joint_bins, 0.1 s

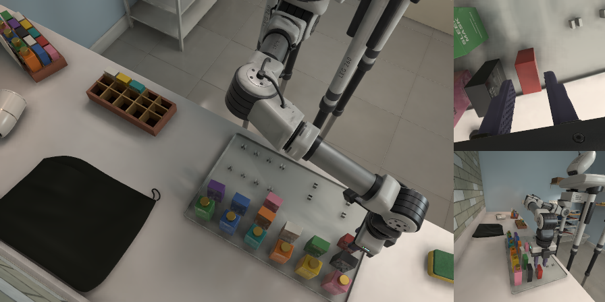R joints -13 104 -98 88 -76 83 1, 552 470 83, 0 0 -100, -99 -14 0, 33. Torso joints 631. Base. Camera 940 339 901, -37 -28 -89, -67 74 5

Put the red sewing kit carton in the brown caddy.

128 127 127 128 127 127 128 77 128 128 128 128
